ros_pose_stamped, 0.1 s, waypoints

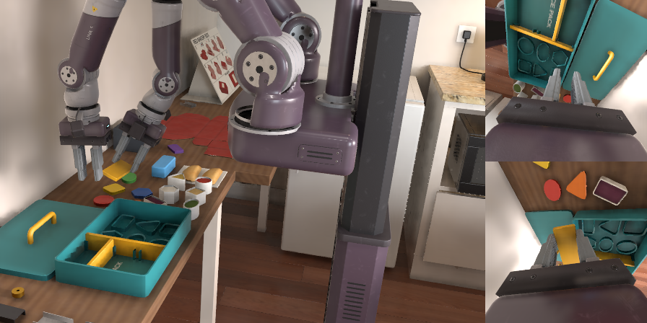R 426 -36 148, 39 15 -91, -92 1 -39, 39. L 441 123 179, -6 -3 -100, 99 14 -7, 24. Base. Camera -76 1163 669, 16 -92 -37, -98 -20 6
right_pose: {position: {x: 0.4261, y: -0.0365, z: 0.1476}, orientation: {x: -0.699, y: 0.683, z: -0.087, w: 0.195}}
right_gripper: {position: 0.0389}
left_pose: {position: {x: 0.4411, y: 0.1233, z: 0.1792}, orientation: {x: -0.655, y: -0.755, z: 0.031, w: 0.016}}
left_gripper: {position: 0.0239}
base: {forward: 0.0000, left: 0.0000, turn_left: 0.000}

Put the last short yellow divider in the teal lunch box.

right_pose: {position: {x: 0.4310, y: -0.0351, z: 0.1501}, orientation: {x: -0.698, y: 0.604, z: -0.180, w: 0.341}}
right_gripper: {position: 0.0289}
left_pose: {position: {x: 0.4393, y: 0.0683, z: 0.2039}, orientation: {x: -0.597, y: -0.799, z: 0.060, w: 0.038}}
base: {forward: 0.0000, left: 0.0006, turn_left: 0.000}
